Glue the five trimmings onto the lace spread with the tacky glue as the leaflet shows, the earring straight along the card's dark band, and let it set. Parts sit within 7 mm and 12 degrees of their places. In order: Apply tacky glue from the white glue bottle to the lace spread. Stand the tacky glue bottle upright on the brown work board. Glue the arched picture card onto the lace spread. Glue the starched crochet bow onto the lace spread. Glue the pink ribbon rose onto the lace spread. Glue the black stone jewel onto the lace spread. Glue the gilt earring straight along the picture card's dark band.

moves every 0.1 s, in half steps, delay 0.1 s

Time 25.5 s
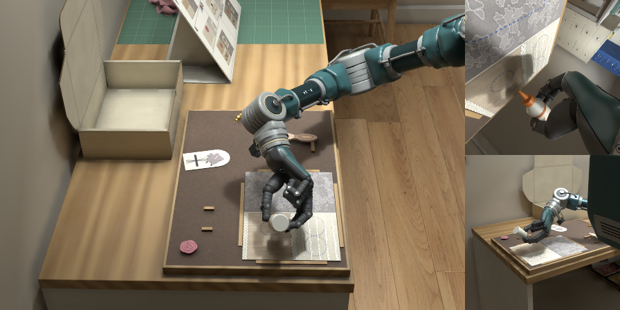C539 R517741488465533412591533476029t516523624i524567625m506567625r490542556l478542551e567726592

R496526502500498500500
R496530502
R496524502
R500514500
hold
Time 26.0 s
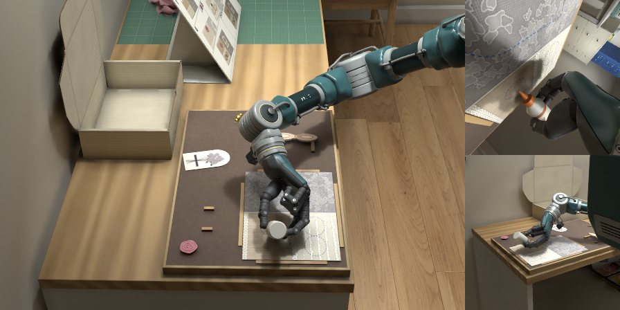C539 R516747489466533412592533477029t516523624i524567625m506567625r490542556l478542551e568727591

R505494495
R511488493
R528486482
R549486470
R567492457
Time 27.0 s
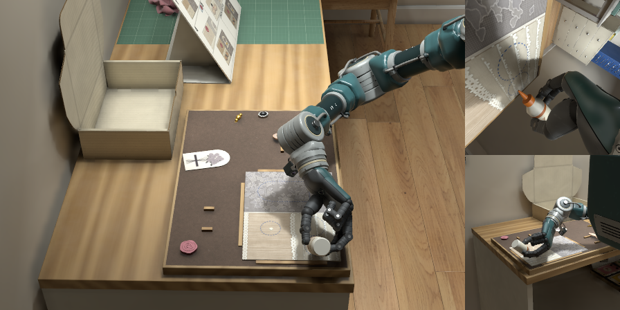C539 R536746476466533412591533477029t515523624i524567625m506567625r490543556l478542551e571731591

R508506497
hold
R502500498
hold
hold
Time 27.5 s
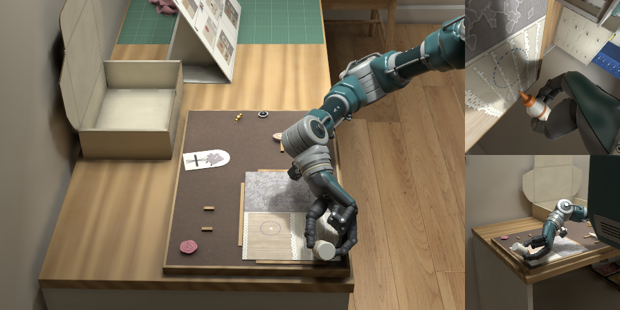C539 R538747476466533412592533477029t515523624i524567625m506567625r490543556l478542551e572732591

hold
R502500500
R502502500
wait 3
R501500506
R502500514
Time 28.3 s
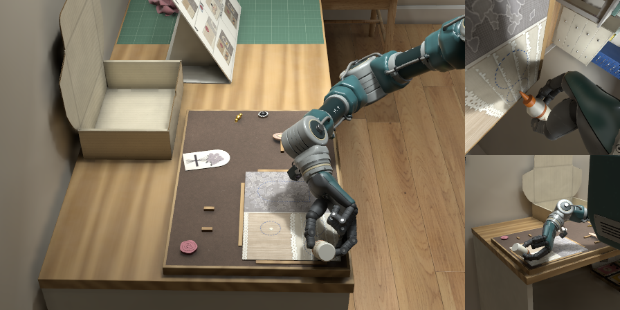C539 R537747476466533412592533477029t515523624i524567625m506567625r490543556l478542551e572732591

R501500524
R502500530
R502500532
R504500532
R504498530
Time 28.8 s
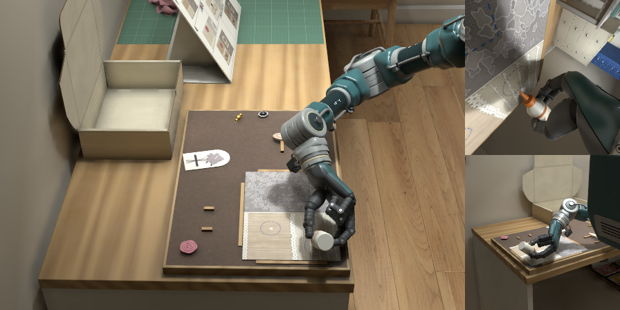C539 R537747483466533412592533477029t515523624i524567625m506567625r490543556l478542551e575730596

R504496530t502513497m499492497
R502492528
R500490530
R493486539
R487486554
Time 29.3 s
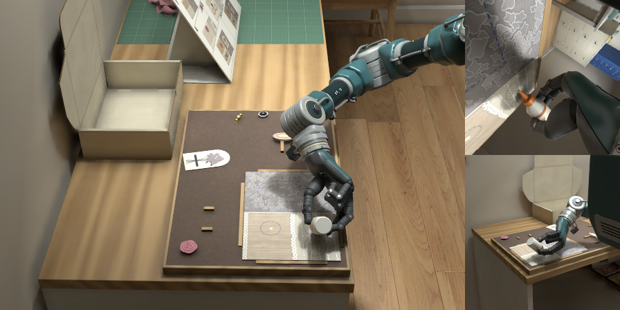C539 R537746492466533412592533477029t516523624i524567625m505567625r490543556l478542551e579728602

R481490571
R476496584
R476502582
R480508567
R487512542
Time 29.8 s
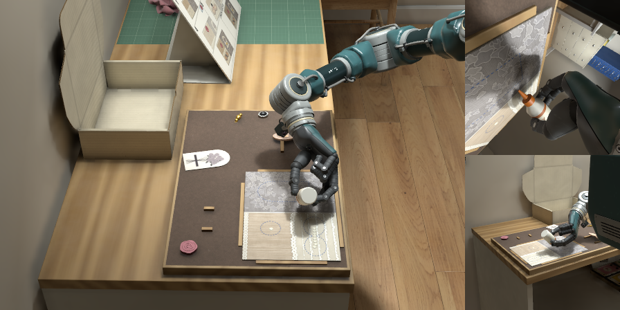C539 R531745511466533412591533477029t516523624i524567625m505567625r490543556l478542551e585722611

R493514521
R491510507
R486504502t499513497m500493497
R478500499
R471500498
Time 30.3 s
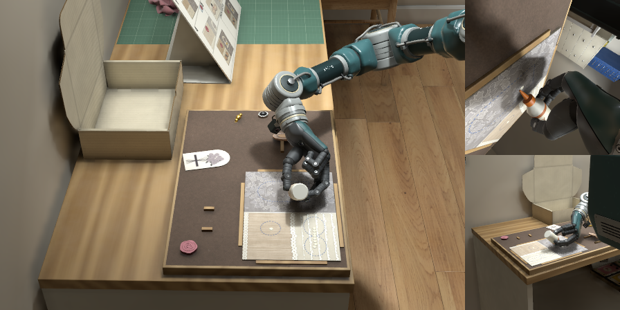C539 R528747516466533412591533477029t515523624i524567625m505567625r490543556l478542551e586722612

R469500498
R470498500
R470496500
R474492501
R482484504502504500500
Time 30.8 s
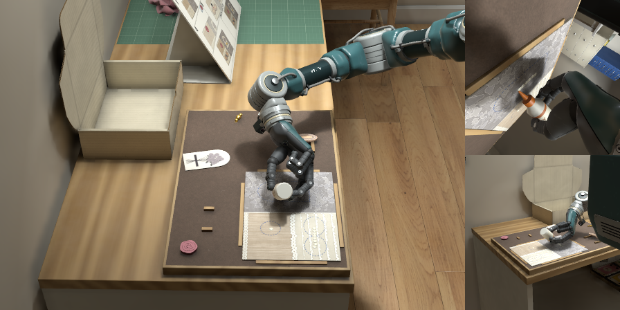C539 R520747516466533412591533477029t515523624i524567625m506567625r490543556l478542551e581722609

R492476513502508500500
R505472536500518502500
R514474563500528502500
R524482594500540502500
R528488611500550500500
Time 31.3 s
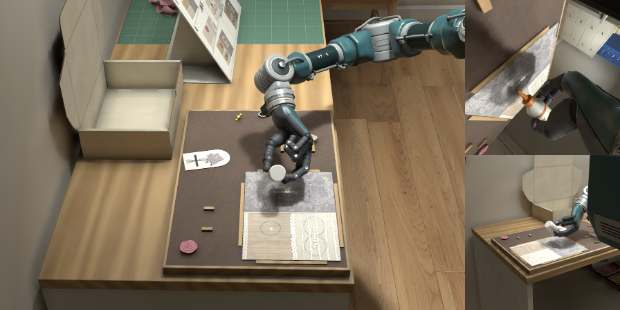C539 R519741527452533419587534463029t515523624i524567625m506567625r490543556l478542551e586718615

R532494621500556500500
R529496617498554500500
R525500600500546502500
R518504578500536502500
R510506549500524500500
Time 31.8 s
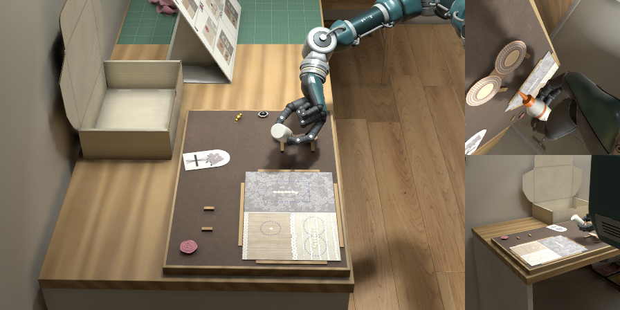C539 R524741557421533448561534429029t515523624i524567625m506567625r490543556l478542551e615697633

R505508526500512500500
R503504508
hold
hold
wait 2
R504510498500502500500
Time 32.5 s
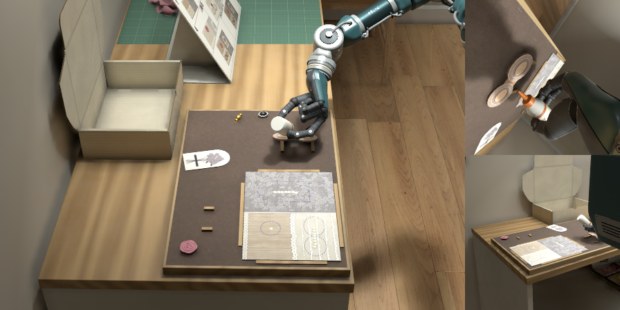C539 R525742563417533455555533424029t515523624i524567625m506567625r490543556l478542551e620688634

R506520499
R506522499
R504514499
R502502498
R500492498
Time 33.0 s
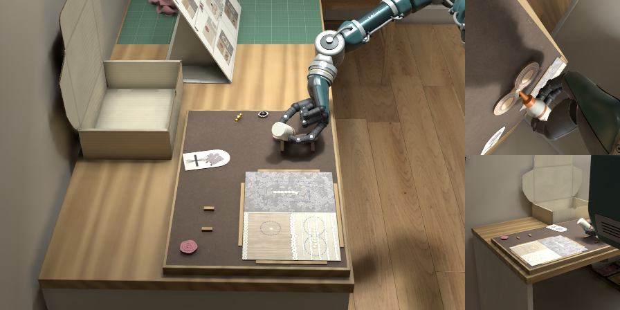C539 R526746563417533455555533423029t514523624i524567625m506567625r490543556l478542551e620689634

R493482495t502513497i499493498m500493498
R481474492500502500500
R458476485500504500500
R431482479500506500500
R403492470500510500500
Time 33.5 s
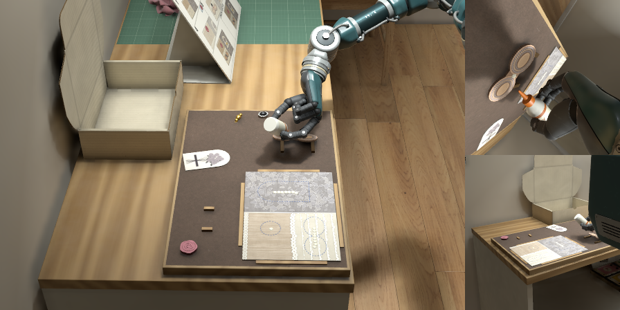C539 R519742562416533457553533422029t515523624i523566625m506567625r490543556l478542551e618692634

R385498464500512500500
R378502461500512500500
R378504461500512500500
R378504461500512502500
R382504463500512502500
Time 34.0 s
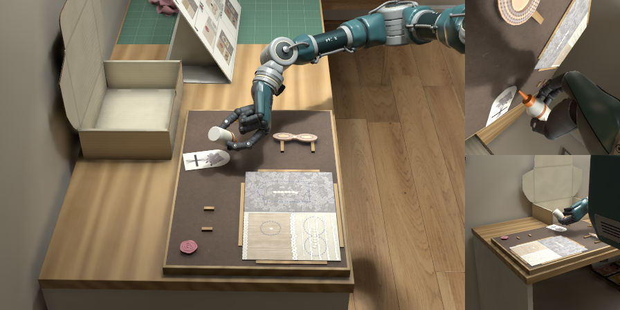C539 R489742552413533464546533418029t515523624i523566625m506567625r490543556l478542551e595712623

R401506468500510500500
R422510476500508500500
R452510484
R477510491
R496506497500502500500t500514497i500493498m500494498
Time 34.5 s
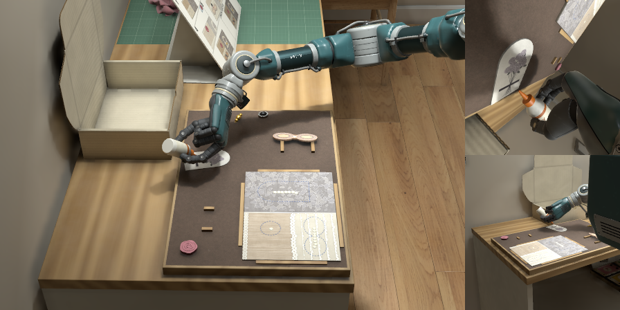C539 R467744546411533469541533415029t515523624i523566625m506567625r490543556l478542551e576717608

R500502500
hold
hold
R503508496
R503516496502500502500
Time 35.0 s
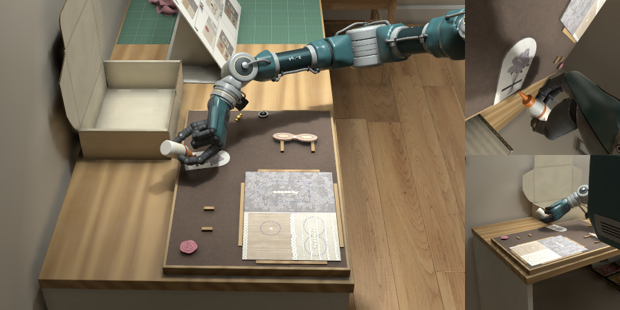C539 R467745546411533470541533415029t515523624i524566625m506567625r490543556l478542551e575718608

R503518496
R502508498
R502496498
R502484500498500500500
R508472499496502497500
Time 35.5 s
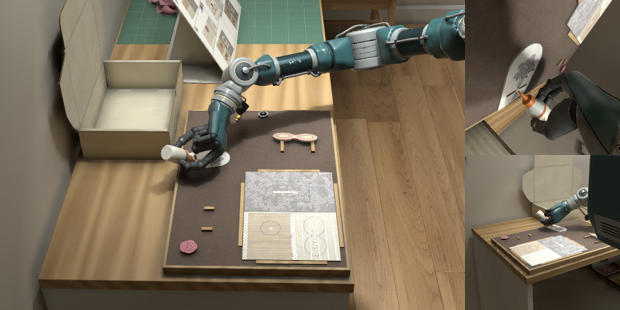C539 R467747546410533470540534415029t515523624i524566625m506567625r490543556l478542551e576719607

R514464500493506491500
R526464501483512480500
R541470503472518469500
R551480504460526459500
R555488501453530449500
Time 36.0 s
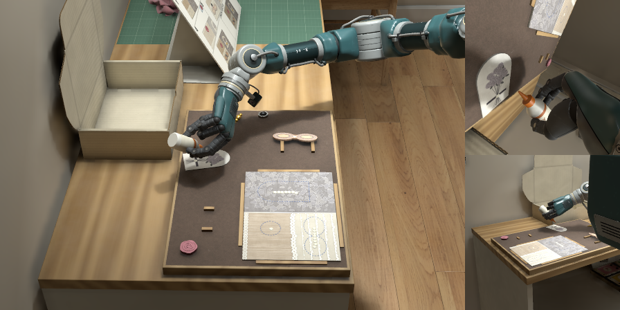C539 R473740547414544473535513407029t515523624i524566625m506567625r490543556l478542551e579716611

R550492498451532446500
R546494496451532446500
R539496493449534446500
R533496492449534446500
R527496489449532446500
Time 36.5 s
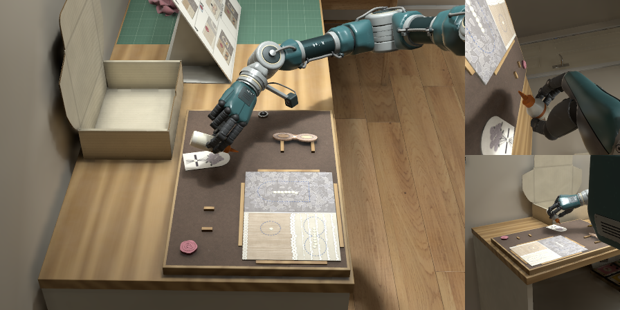C539 R485740546434569470500460408029t515523624i524566625m506567625r490543556l478542551e588714618

R520496485451532446500
R516496482451532444500
R510496481451532446500
R503498477449534446500
R499500474449534446500
